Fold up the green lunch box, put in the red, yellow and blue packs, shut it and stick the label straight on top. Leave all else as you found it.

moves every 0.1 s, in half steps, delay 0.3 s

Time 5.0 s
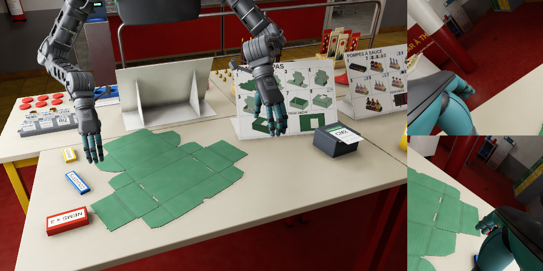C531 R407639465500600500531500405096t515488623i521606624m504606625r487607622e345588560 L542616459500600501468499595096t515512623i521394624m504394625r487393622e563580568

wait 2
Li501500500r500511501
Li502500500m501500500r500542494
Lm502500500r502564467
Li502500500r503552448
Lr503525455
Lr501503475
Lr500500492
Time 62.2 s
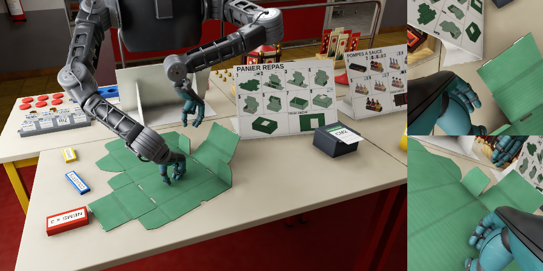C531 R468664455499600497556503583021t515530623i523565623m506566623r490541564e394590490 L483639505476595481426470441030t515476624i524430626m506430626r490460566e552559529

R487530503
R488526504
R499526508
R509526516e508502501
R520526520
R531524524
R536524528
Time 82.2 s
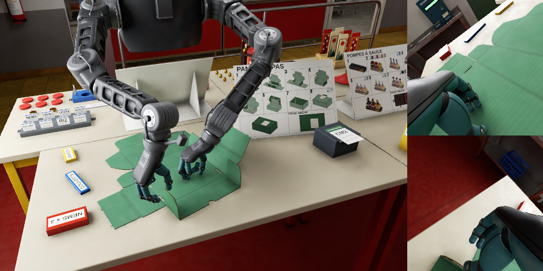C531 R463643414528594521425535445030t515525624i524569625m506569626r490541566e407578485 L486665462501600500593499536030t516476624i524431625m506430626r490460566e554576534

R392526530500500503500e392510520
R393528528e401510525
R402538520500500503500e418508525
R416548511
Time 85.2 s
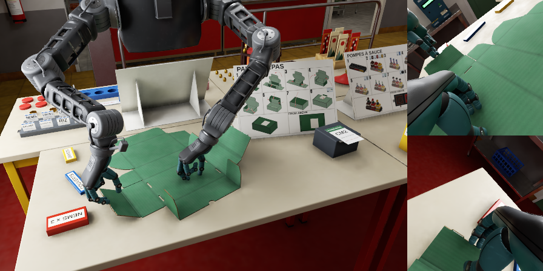C531 R427651422528594521424535445028t515525624i524566624m506568625r490541566e368582490 L485665461503600501593496536029t515479625i524434624m506435624r490460563e553576533

R511506512m500511504 Lt500494499
R497520502501498502500i500496500m500510503 Lr500500501
R485532494498498504500 Lt500493499r500500501
R480542490498498504500 Lt501491499i499500501m500500501
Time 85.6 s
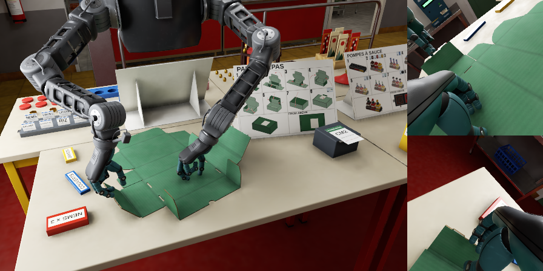C531 R431647425531593522425538445024t515525624i523569625m506560623r490541566e368581490 L485665461503600501593496537030t515479625i524434624m506434624r490459561e553576533

R483544491498498504500i500496499 Lt501489498m500501500r500499498
R484538492i500496499 Lt501488498i499501501
R487526493498500504500 Lr500500497
R487526493498500504500 Lt501491499r500499497
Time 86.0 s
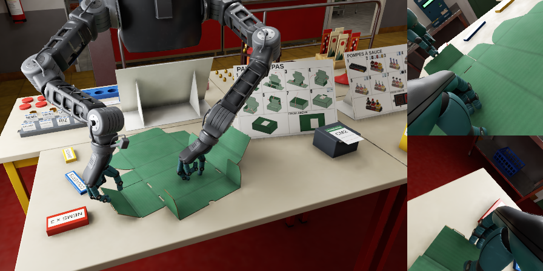C531 R428651422529594520425535444030t515525624i523569626m506569625r490541566e368582491 L485665461503600501593497537030t515478624i524433624m506433624r490459562e553576533

R489534496498500504500i500501500 Lt500496500i500499501m500499500
R494540502497500502500i500503500 Lt500499500r500499500
R503532508i500504500 Lt500500501i500498501m500498500r500501502
R511520514 Lt500501500m500498501r500501503
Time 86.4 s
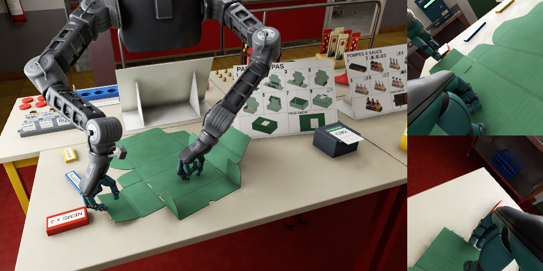C531 R424657420526595519424532444028t515525624i523565625m506569625r490541566e370584491 L485665461502600501593497537022t515472623i524434624m506435624r490458558e553576533

R518510517 Lt500502500r500501503
R515506516 Lr500501503
R508502511 Lt500502501i500498502m500498501
Lr500501502
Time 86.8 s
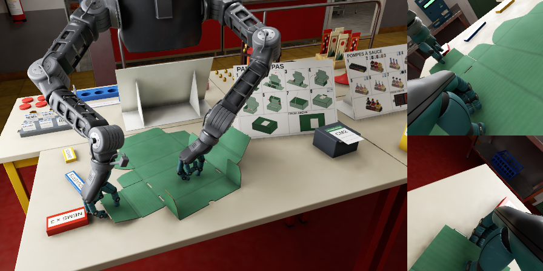C531 R425663420525595518424531443030t515525624i523569625m506569625r490541566e371586491 L485665461503600501593497537022t515471623i524433624m506433624r490458559e553576533

Lt500500501m500498501r500500501
Li500498501
Lt500501500i500497501
Lt500502500
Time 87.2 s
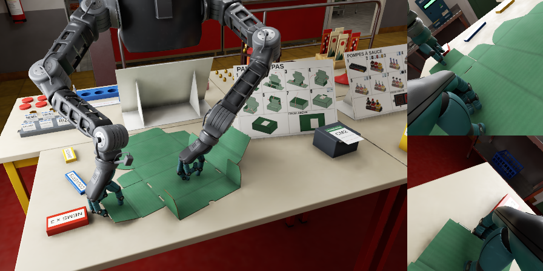C531 R427663422525595518424531443030t515525624i523569625m506569625r490541566e372587491 L485665461503600501593497537023t515471623i524434624m506433624r490459563e553576533

R500504507
R502506509 Lm500498501r500500501
Lt500501501m500499501
R499504506 Lt500498500i500499501r500500499
Ri500500501 Lr500500498
Lr500500497
Lt500499500r500499498
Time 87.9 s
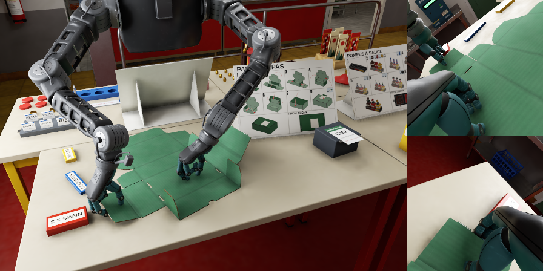C531 R427663422525595518424530443030t515525624i523569625m506569625r490541566e372587492 L485665461503600500593497537023t515472623i524434624m506433624r490459563e553576533

R499490506505500496500e495488496
R499470506510500490500i501501500
R505452506512500486500
R511444512512500483500
R522446519512500483500
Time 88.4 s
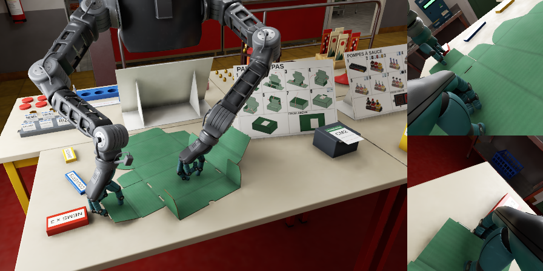C531 R427663422525595519424532443030t515525624i523569626m506569625r490541566e371586491 L485665461503600500593497537023t515472623i524434624m506433624r490459560e553576533

R525450523512500483500i499499500
R533458527
R538464534502498499500
R543468537496498508500
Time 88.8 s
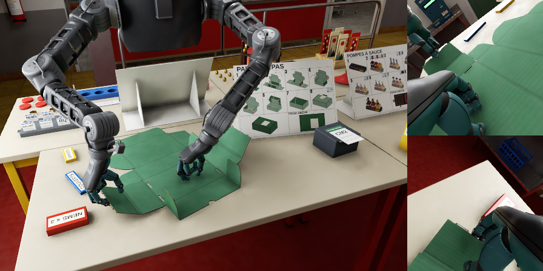C531 R429652424535590526428544447030t515525624i524570626m506570626r490541566e367583491 L485665461503600500593497537023t515472623i524434624m506434624r490458560e553576533

R548470539493500510500i500498499m500498499
R553468543493500513500e523490487
R558470546491500514500e531490484
R560472550489500516500
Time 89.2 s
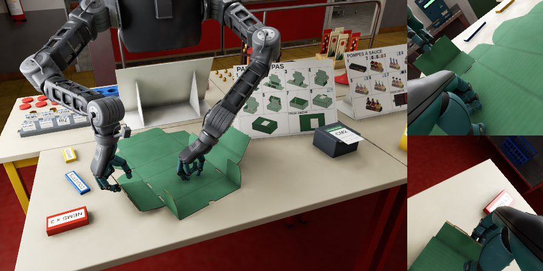C531 R436643429537589527429546447031t515525624i524570626m506570626r490541566e367581491 L485665461503600500593497537023t515472623i524434624m506434624r490458560e553576533

R562478551490500513500m500499500
R563486550493500510500
R563494550494500509500
R559504548496500508500
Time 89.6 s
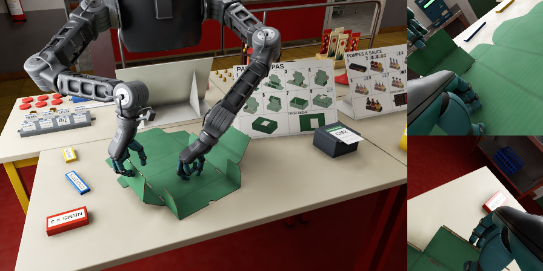C531 R446637437528594521425535444030t515525624i524569625m506569625r490541566e373580488 L485665461503600500593497537023t515472623i524434623m506434624r490458560e553576533

R549510541i500501500 L512538516
R502512506m500500501e502496499
R444508462505500496500
R401512432507500492500
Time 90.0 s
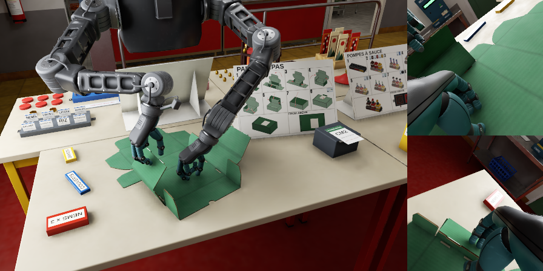C531 R458634446522596516423527442029t515525624i524568625m506569625r490541566e383581486 L485665461503600500593497537023t515472623i524434624m506434624r490458560e553576533

R397522430509500488500
R405520434509500488500m500501500
R410502438507500490500
R423476458
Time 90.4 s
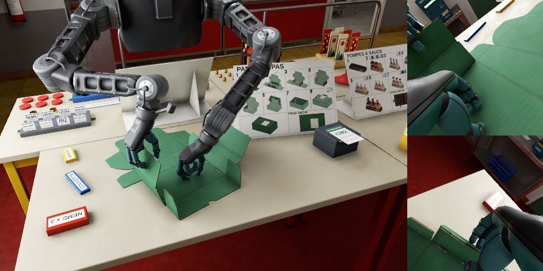C531 R451636440523596518423529443030t515525624i524569625m506569626r490541566e378580487 L485665461502600500593498537023t515472623i524434624m506433624r490458560e553576534

R438456487e452470509
R450462533500500500500
R453486574
R458514597
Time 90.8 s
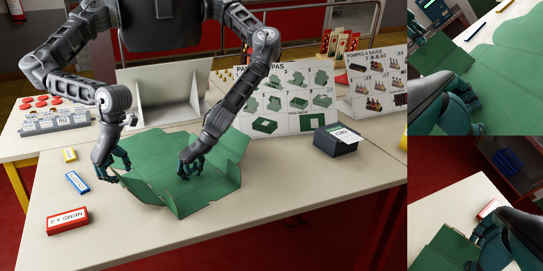C531 R433636428530593522426537445030t515525624i524570625m506570626r490541566e367578489 L485665461503600500593498537023t515472623i524434624m506433624r490458560e553576534

R464526595
R479544579500500503500
R494566565498500504500
R509584548498500504500e502524509
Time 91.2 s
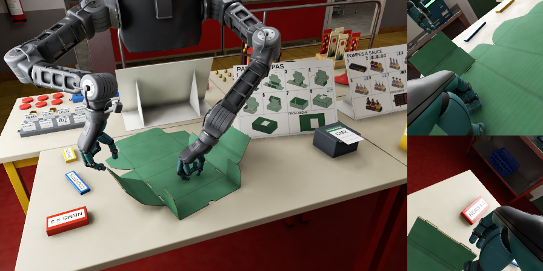C531 R423632439530593522426537444030t515525624i524569625m506570626r490541566e353575495 L485665461503600500593498537023t515472623i524434624m506433624r490458560e553576533

R515594536496500505500e516528501
R518590524496500505500
R513578517498500504500
R507564512
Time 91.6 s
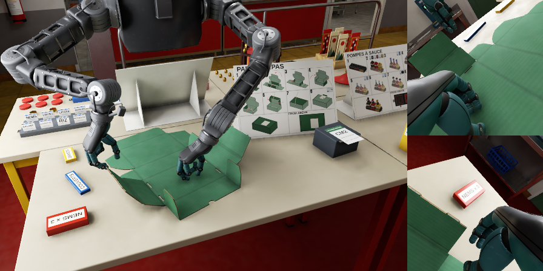C531 R421643451527594520425534444030t515525624i524570625m506570626r490541566e348578500 L485665461503600500593498537023t515472623i524434624m506433624r490458560e553576533

R504550509
R508534511
R517516515
R523506520
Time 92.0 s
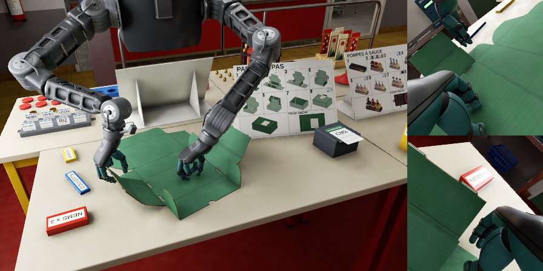C531 R424659454525595519424531443030t515525624i524569625m506570626r490541566e352584500 L485665461503600500593498537023t515472623i524434624m506433624r490458560e553576533

R523504523i500500501
R519504521m500499500
Rm500496499
Ri500496500m500494499
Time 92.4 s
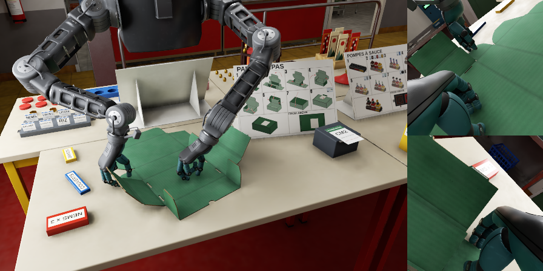C531 R426663456525595518424531443031t515525624i524569625m506570625r490541566e354587500 L485665461503600500593498537023t515472623i524434624m506433624r490458560e553576533

R511510514m500492498
Ri500495499m500491498
R511508514m500490498
R510502513i500494499 L511538514
R508492511m499489498 L510538513
